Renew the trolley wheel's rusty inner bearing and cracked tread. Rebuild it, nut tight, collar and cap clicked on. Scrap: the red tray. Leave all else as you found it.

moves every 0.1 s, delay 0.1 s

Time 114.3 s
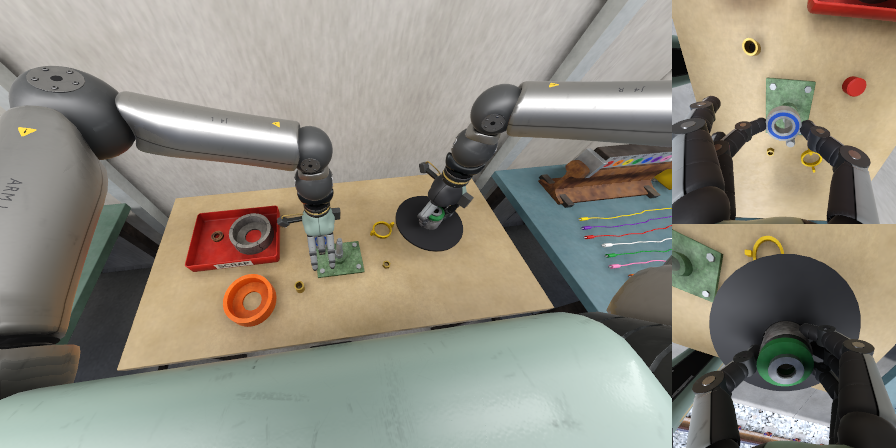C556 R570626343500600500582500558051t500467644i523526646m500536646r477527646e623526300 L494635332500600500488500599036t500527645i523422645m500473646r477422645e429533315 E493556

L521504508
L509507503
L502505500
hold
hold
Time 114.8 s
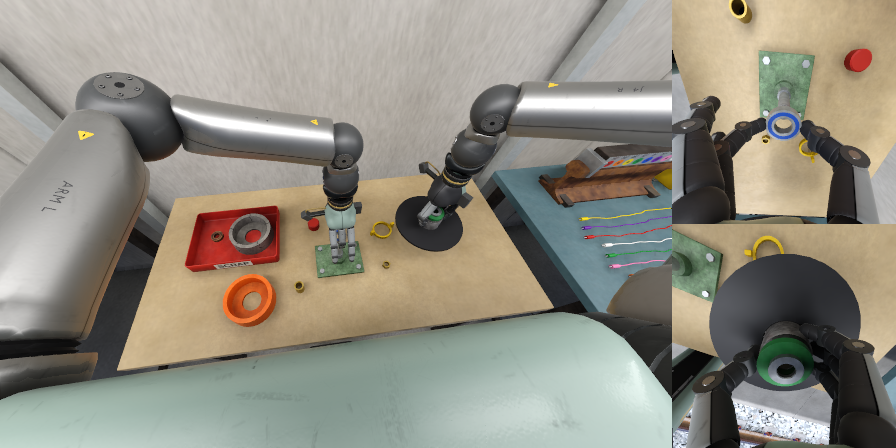C556 R570626343500600500582500558051t500467644i523526646m500536646r477527646e623526300 L505637337500600500488500599036t500527645i523422645m500473646r477422645e440536316 E493556

hold
hold
hold
hold
L497499498
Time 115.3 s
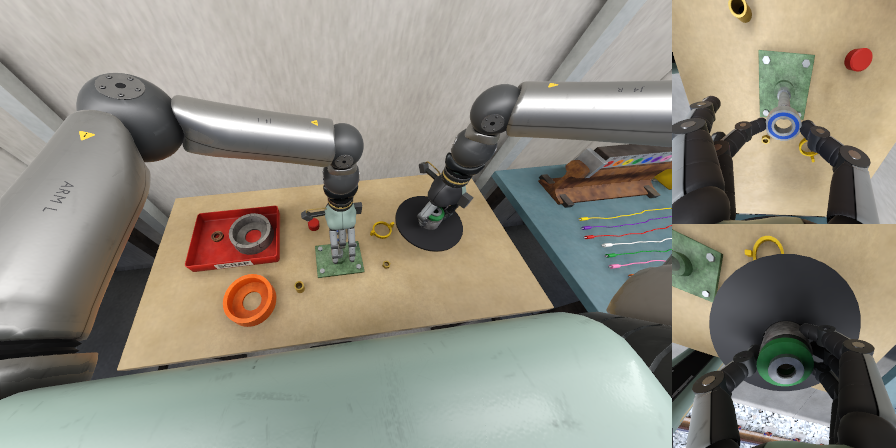C556 R570626343500600500582500558051t500467644i523526646m500536646r477527646e623526300 L505637337500600500488500599036t500527645i523422645m500473646r477422645e440536316 E493556

hold
hold
hold
L500503498
L500508499
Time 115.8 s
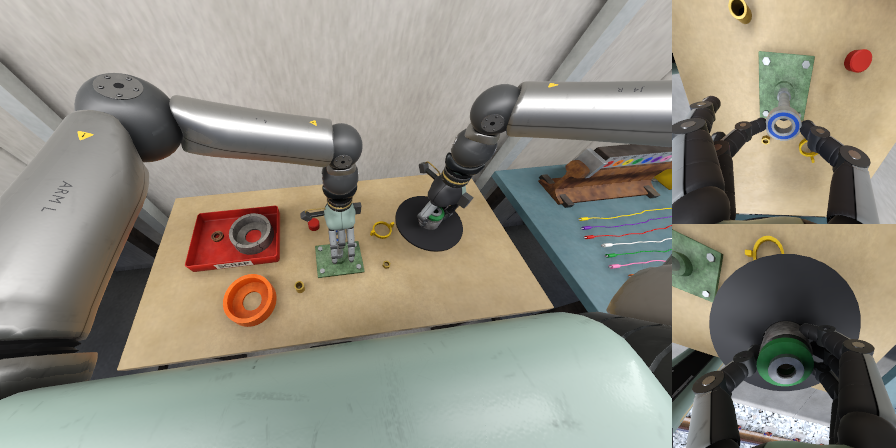C556 R570626343500600500582500558051t500467644i523526646m500536646r477527646e623526300 L505637336500600500488500599036t500527645i523422645m500473646r477422645e440536316 E493556

L499511499
L499512499500500500500
L499513499
L499514499
L499517499
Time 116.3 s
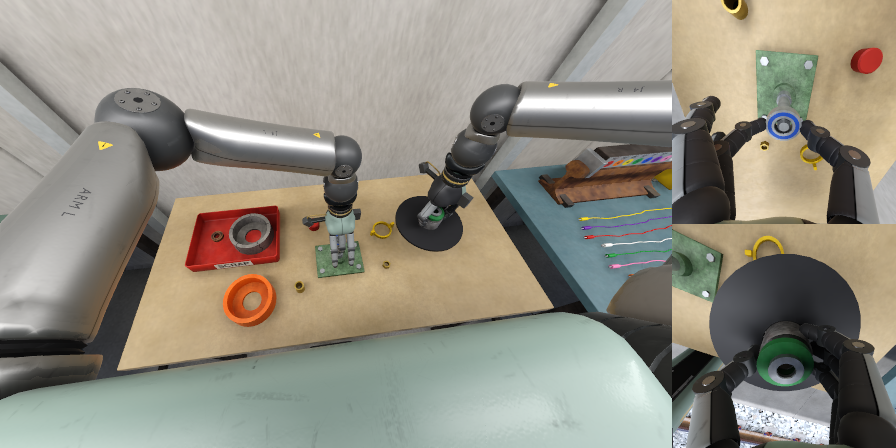C556 R570626343500600500582500558051t500467644i523526646m500536646r477527646e623526300 L505645337500600500488500599036t500527645i523422645m500473646r477422645e441541317 E493556

L499520498
L499524498
L499525499
L499520498
L499514498
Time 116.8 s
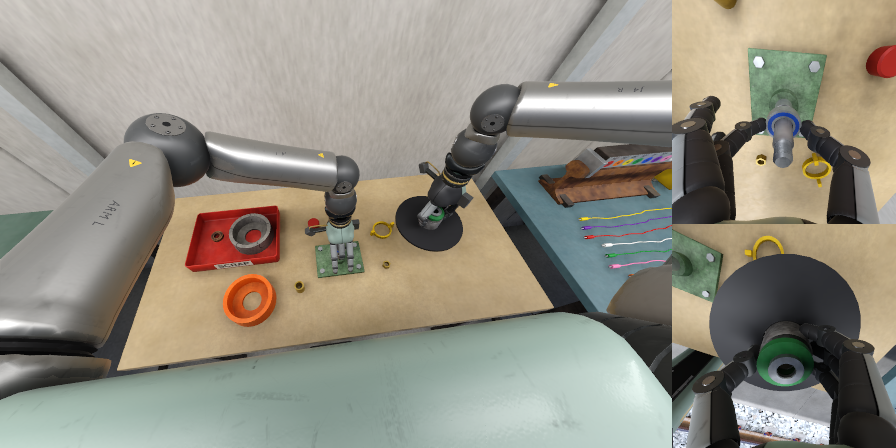C556 R570626343500600500582500558051t500467644i523526646m500536646r477527646e623526300 L505658337500600500488500599036t500527645i523422645m500473646r477422645e443549317 E493556

L499509499
L499507499
hold
L499500498
hold
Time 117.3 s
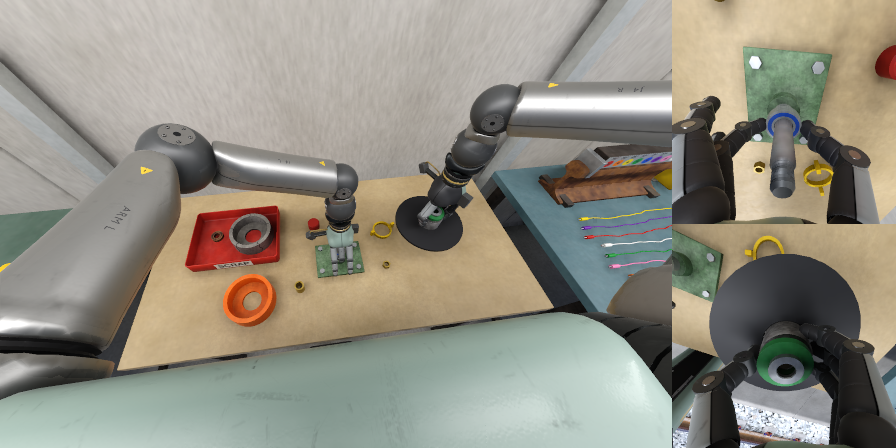C556 R570626343500600500582500558051t500467644i523526646m500536646r477527646e623526300 L505661337500600500488500599036t500527645i523422645m500474646r477422645e444552317 E493556

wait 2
L499499499t500494499m500510498
Lt500501500m500501500
L499499498m500499500
L499499498
Lt500501500m500499500
hold
Lt500505500i500498499m500496500r500498499
Lt500508500i500488494m500492500r500488494
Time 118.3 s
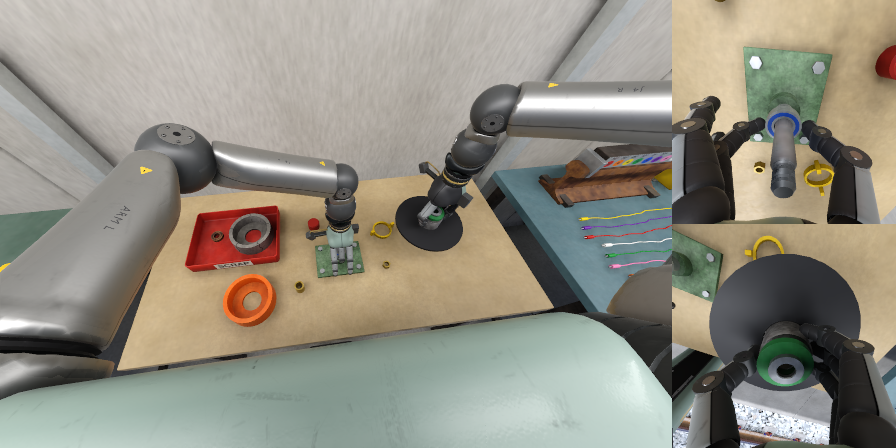C556 R570626343500600500582500558051t500467644i523526646m500536646r477527646e623526300 L505661337500600500488500599041t500530645i523422645m500471646r477422645e444551317 E493556

Li500483491m500493500r500483491
Li500486492m500496500r500484490
L499497499t500498500i500485489m500502500r500486489e503496500
L499492499t500498500i500490492r500492493
L499485498t500494499i500496497m500509499r500495495
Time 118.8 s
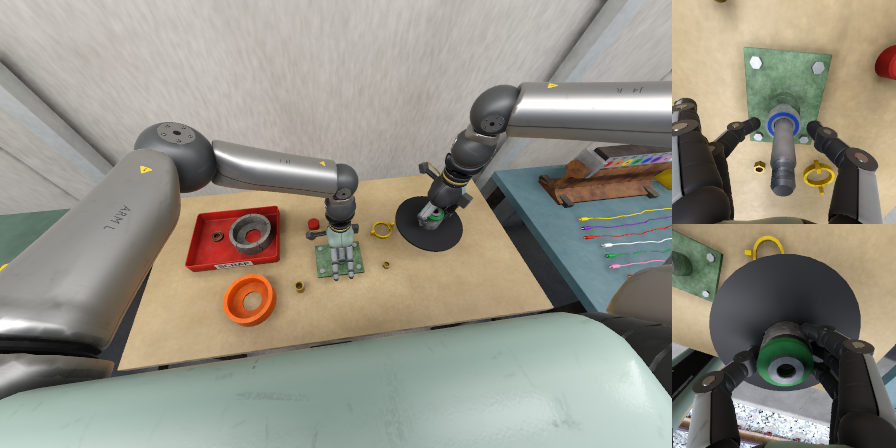C556 R570626343500600500582500558051t500467644i523526646m500536646r477527646e623527300 L505661337500600500488500599052t500535645i523401633m500465646r477404634e444551317 E493556

L499474498t500498500i500498498m500502500r500495495
L498462499t500497500m500503500r500496496
L498453498t500500501i500498498m500499501r500498498
L496454496i500497497
L483475485
